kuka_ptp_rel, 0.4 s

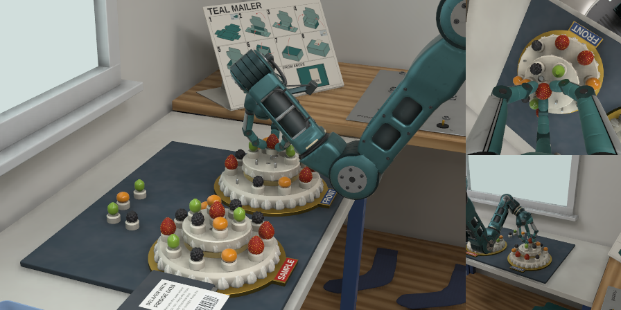R joints -15 22 114 -68 -111 -132, 475 -42 129, 9 -33 -94, -26 90 -34, 23, tips 0 -19 152, 18 10 152, -17 10 152. Torso joints 678. Base. Camera -253 1100 684, 54 -74 -40, -81 -59 1

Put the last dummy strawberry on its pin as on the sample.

PTP_REL {A1 -0.15, A2 0.16, A3 -0.33, A4 -0.05, A5 -0.03, A6 0.20}
GRIP(7.6)
